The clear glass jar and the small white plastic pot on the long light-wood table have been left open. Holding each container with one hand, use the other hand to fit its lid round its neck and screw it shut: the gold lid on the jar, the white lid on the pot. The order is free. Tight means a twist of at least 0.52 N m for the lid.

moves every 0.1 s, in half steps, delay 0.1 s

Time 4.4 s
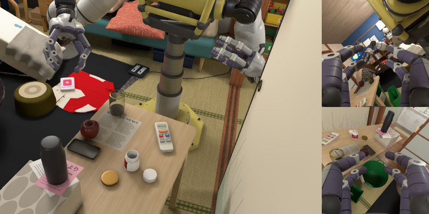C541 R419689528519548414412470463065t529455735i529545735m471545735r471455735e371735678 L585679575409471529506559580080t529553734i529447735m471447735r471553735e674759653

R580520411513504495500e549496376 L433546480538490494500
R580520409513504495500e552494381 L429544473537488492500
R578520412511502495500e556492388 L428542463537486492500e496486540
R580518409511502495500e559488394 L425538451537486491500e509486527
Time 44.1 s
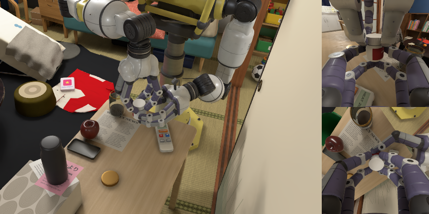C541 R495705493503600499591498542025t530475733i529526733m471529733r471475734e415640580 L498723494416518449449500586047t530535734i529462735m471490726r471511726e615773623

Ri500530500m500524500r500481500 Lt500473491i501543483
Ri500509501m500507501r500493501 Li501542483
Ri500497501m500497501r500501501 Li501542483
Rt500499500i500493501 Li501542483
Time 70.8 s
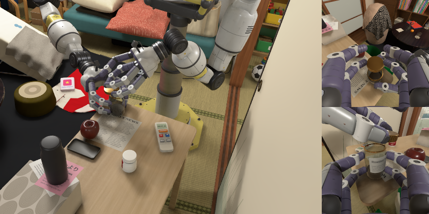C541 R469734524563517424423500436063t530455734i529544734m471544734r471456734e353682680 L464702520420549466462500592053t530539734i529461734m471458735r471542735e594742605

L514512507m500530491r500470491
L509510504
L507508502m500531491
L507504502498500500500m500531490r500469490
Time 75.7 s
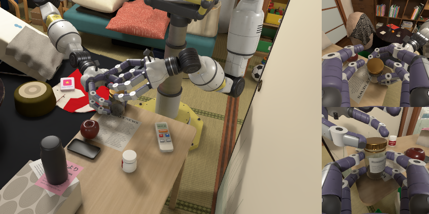C541 R469734524563517424423500436063t530455734i529543734m471544734r471456734e353683680 L468703522408539492492500600079t530552734i529448734m471448734r471552735e617741588

L409470468519492468500
L405480467521488462500
L411484469522484457500
L434490478523480453500
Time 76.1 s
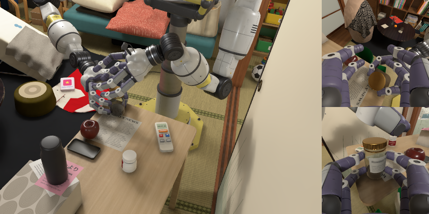C541 R469734524563517424423500436063t530455734i529543734m471544734r471456734e353683680 L452699517418557494486489598079t530552734i529448734m471448734r471552735e592731570

L464494489522478451500e384406429
L499498502520474449500e430406415
L525502510518474450500e472406400
L545506513515476455500e498414403
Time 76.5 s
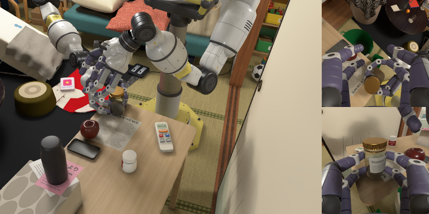C541 R469734524563517424423500436063t530455734i529543734m471544734r471456734e353683680 L444699514442582496466481592079t530552734i529448734m471448734r471552735e569712554

L550508516512480460500e509422413
L553510519513482464500e532410399
L557514522513478464500e548386380
L568520522515474461500e551366379
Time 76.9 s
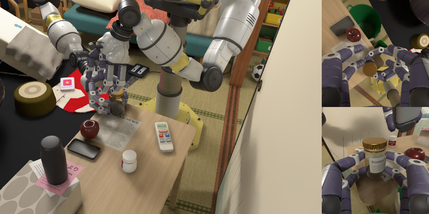C541 R469734524563517424423500436063t530455734i529543734m471544734r471456734e353683680 L454701518469595495446487583079t530552734i529448734m471448734r471552735e571695535

L563530521515472463500e538388414
L552536516515470469500e521420447
L534540512513478480500e517452469
L518540508510488491500e521468476
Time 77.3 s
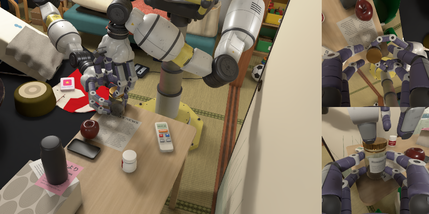C541 R469734524563517424423500436063t530455734i529543734m471544734r471456734e353683680 L468706522495600496427500569079t530552734i529448734m471448734r471552735e578673516

L505530505e520478482
L501522504e517486487
L500512502e510490491
L500506500
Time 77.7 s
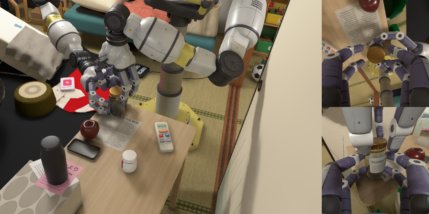C541 R469734524563517424423500436063t530455734i529543734m471544734r471456734e353683680 L470712523500600499423501564079t530552734i529448734m471448734r471552735e581667512

hold
hold
Lt500495500i500505500m500505500r500495500
hold
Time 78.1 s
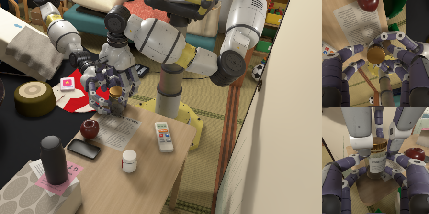C541 R469734524563517424423500436063t530455734i529543734m471544734r471456734e353683680 L470713523499600500424500565079t530552734i529448734m471448734r471552735e582667512

Lt500495500i500505500m500505500r500495500
Lt500495500i500505500m500505500r500495500
Lt500495500i500505500m500505500r500495500
Lt500495500i500505500m500505500r500495500
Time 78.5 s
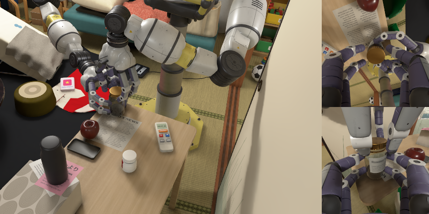C541 R469734524563517424423500436063t530455734i529543734m471544734r471456734e353683680 L470713523499600500424500565067t530546735i529453734m471454735r471546735e582667512

Lt500495500i500505500m500505500r500495500
Lt500495500i500505500m500505500r500495500
Lt500495500i500505500m500505500r500495500
Lt500495500i500505500m500505500r500495500
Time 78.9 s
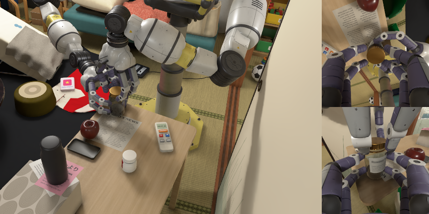C541 R469734524563517424423500436063t530455734i529543734m471544734r471456734e353683680 L470713523499600500424500565054t530539734i529460734m471460734r471540735e582667512

Lt500495500i500504500m500505500r500495500
Lt500495500i500504500m500505500r500495500
Lt500501500i500504500m500505500r500495500
L500500500i500504500m500505500r500500499
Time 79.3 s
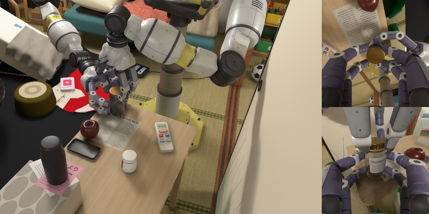C541 R469734524563517424423500436063t530455734i529543734m471544734r471456734e353683680 L470713523499600500424500565043t530534735i529465734m471466734r471535735e582667512

Lt500498499i500501499m500502499r500498499
Lt500486496i500514495m500514495r500483494
Lt500476492i500527490m500527489r500469489
Lt500473490i500535486m500535486r500462485
Lr500465486
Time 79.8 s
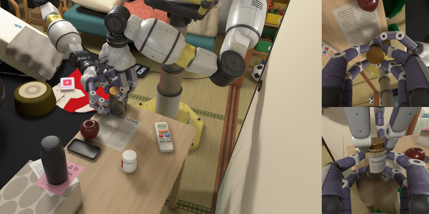C541 R469734524563517424423500436063t530455734i529543734m471544734r471456734e353683680 L470713523499600500424500565036t530530734i529469733m471470733r471531733e582667512

Lt499477491m500534486
L500498500500506500500e500486494
L500498500500526498500e509454479
L500498500500550498500e516422467
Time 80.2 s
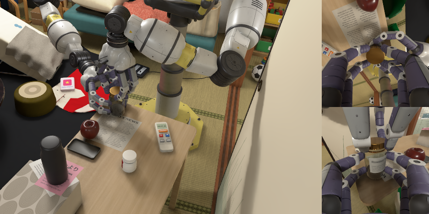C541 R469734524563518424423500436063t530455734i529543734m471544734r471456734e352682680 L470714523499600500425500566034t531529733i529470733m471471733r471530733e582666512

L502498500500572500500e519424468
L501498498502586500500
L501498498502596500500
L501498498502600500500
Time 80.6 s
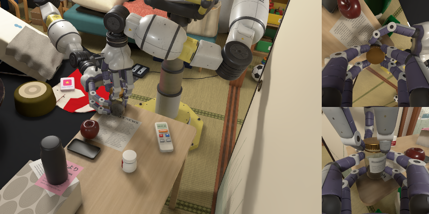C541 R469734524563517424423500436063t530455734i529543734m471544734r471456734e353683680 L470714523500600499462501592034t531529733i529470733m471471733r471530733e584653506

L502498500500598500500e508472490
L502498500500598500500
L500498500500600500500
L500498500500598498500
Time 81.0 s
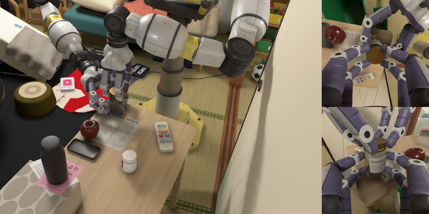C541 R469734524563517424423500436063t530455734i529543734m471544734r471456734e353683680 L470714523499600499532501595034t531529733i529470733m471471733r471530733e586648504

L500498500500598498500
L500498500500598498500e503478495
L502498500500600500500
L502498500500598500500
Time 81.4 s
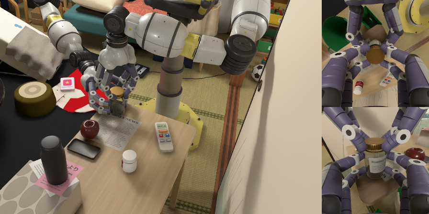C541 R469734524563517424423500436063t530455734i529543734m471544734r471456734e353683680 L470714523500600500586500550034t531529733i529470733m471471733r471530733e586645504

L500500500500600500500e503480495
L500498500498598499500
L500498500498600499500
L502498500500600500500
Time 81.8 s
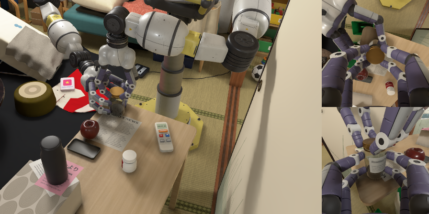C541 R469734524562518424423500436063t530455734i529543734m471544734r471456734e353683680 L470714523500600500598500482034t531529733i529470733m471471733r471530733e586641503

L502500500500598500500e501480496
L502498500500600500500
L500498500498600499500t498478491i501534486m501534486r501466486
L500500500500596500500
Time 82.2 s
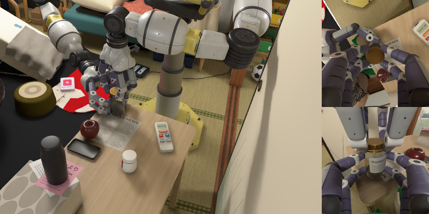C541 R469734524562518424423500436063t530455734i529543734m471544734r471456734e353683680 L470714523500600500561500421034t531529733i529470733m471471733r471530733e587637502

L502498500500598500500i501534486m501534486r501466486
L502498500500596500500i501534486m501534486r501466486e503484497
L502498500498590500500i501534486m501534486r501466486
L500498500498576500500i501534486m501534486r501466486
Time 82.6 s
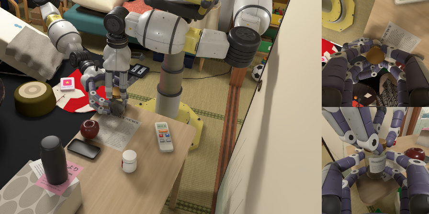C541 R469734524562518424423500436063t530455734i529543734m471544734r471456734e353683680 L470714523500600500495500400034t531529733i529470733m471471733r471530733e587635502

L502500500500562500500i501534486m501534486r501466486
L502498500500550500500i501534486m501533486r501466486
Ri500465489m500464489 L502498500500538500500i501534486m501533486r501466486
L502498500500522500500i502534486m502533486r502466486
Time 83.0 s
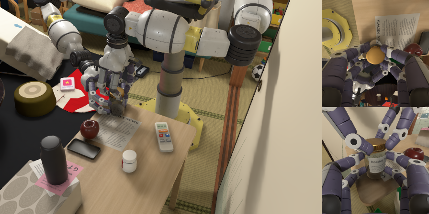C541 R469734523561518423422500437063t530455734i529543733m471544733r471456734e354684682 L470714523499600500452499412033t531529733i529470733m471471733r471530733e587634501

Li502534486m502532486r502466486
R503500503 Li502534486m502532487r502466486
Li502534486m502532487r502466486
Rt500520494i500475493m500473493r500530491 Lt498483494i501526491m501524491r501474491
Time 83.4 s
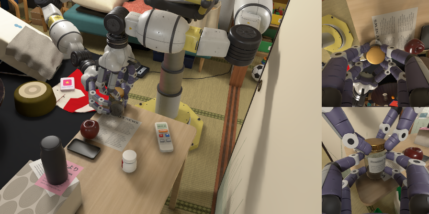C541 R468734523560518422421500439063t530454734i529542733m471543733r471455734e355686683 L470714523499600500445499416033t532529733i529470733m471472733r471529733e587634501

Rt500507498i500491498m500491498r500510498 Lt499494498i500509497m500508497r500491497
Rt500499500i500501500m500501500r500499500 Lt500501500i500499500m500499500r500501500
Rt500497500i500503500m500503500r500497500 Lt500503500i500497500m500497500r500503500
Rt500496500i500505500m500505500r500496500 Lt499505500i500496500m500496500r500504500
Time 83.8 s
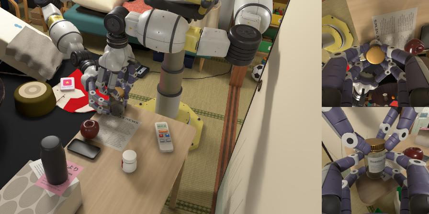C541 R468734523561518423421500438067t530451735i529544733m471545733r471453735e354686683 L470714523499600500445499417037t533530733i529468733m471470733r471531734e587633501

Rt500493500i500510501m500509501r500492500 Lt498518500i500482500m500481500r500517500
Rt500496500i500510501m500508501r500494500 Lt497527500i500474500m500472500r500526500
Ri500506501m500505501 Lt498519501i500482501m500478501r500520501
Rr500499500 Lt499506501i500493501m500492501r500508501
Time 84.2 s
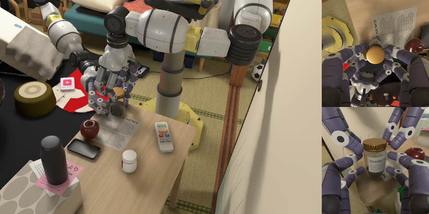C541 R469734524562517424423500437083t530446734i529554734m471553734r471446735e353683681 L470714523499600500444499417081t530553734i529447734m471448734r471552734e587633501

Li500501501
Lt500498500i500502500r500498500
hold
Lm500501500
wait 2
R494498508 L500494500
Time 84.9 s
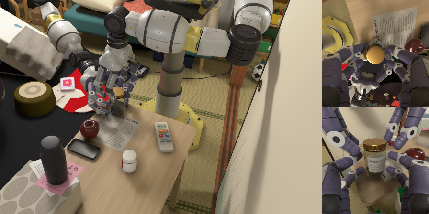C541 R469734524563517424423500436084t530446734i529555734m471554734r471446735e353682680 L470714523499600500443499418083t530554734i529446734m471446734r471555735e587633501

R484494519 L500484500
R470488537 L498466500
R458482552 L498450499
R449474565 L493432496e487454499
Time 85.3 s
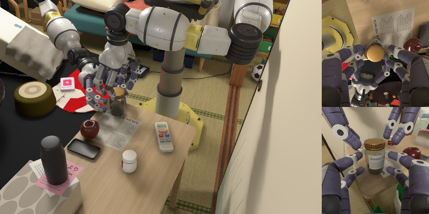C541 R465732529562517424423500437083t530446734i529555734m471554734r471446735e351680684 L470710523499600500443499418083t530554734i529446734m471446734r471555735e587632501

R442468571 L490418492e482446501
R445468568 L486414493
R454470555 L485422491
R470476537 L487442491
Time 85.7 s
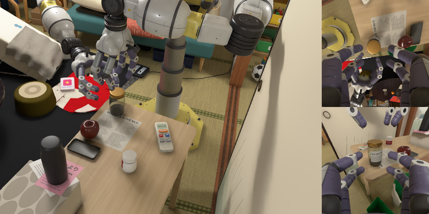C541 R453726543562518423422500437083t530446734i529555734m471554734r471446735e344669698 L468693521499600500443499418083t530554734i529446734m471446734r471555735e585623501

R481484523 L491464496
R490492511 L496484499
hold
hold
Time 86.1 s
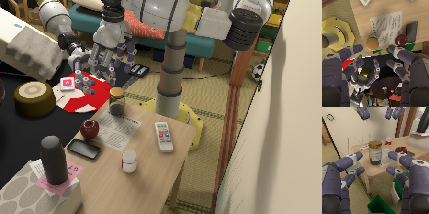C541 R450723547562517424423500437083t530446734i529555734m471554734r471446735e341661703 L466686521499600500443500418083t530554734i529446734m471446734r471555735e583618502

hold
hold
hold
hold
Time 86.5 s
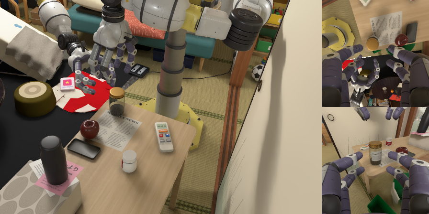C541 R450723547563517424423500436083t530446734i529555734m471554734r471446735e341661703 L466687521499600500443499418083t530554734i529446734m471446734r471555735e583618502

hold
hold
hold
hold
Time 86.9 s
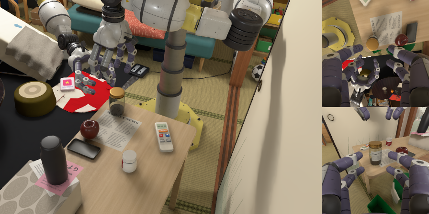C541 R450723547563517424423500436083t530446734i529555734m471554734r471446735e341661703 L466687521499600500443499418083t530554734i529446734m471446734r471555735e583618502

hold
hold
hold
hold
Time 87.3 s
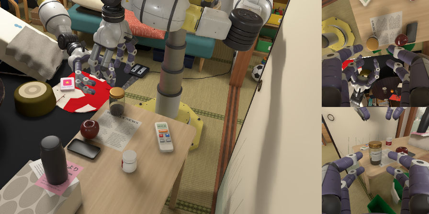C541 R450723547563517424423500436083t530446734i529555734m471554734r471446735e341661703 L466687521499600500443499418083t530554734i529446734m471446734r471555735e583618502

done
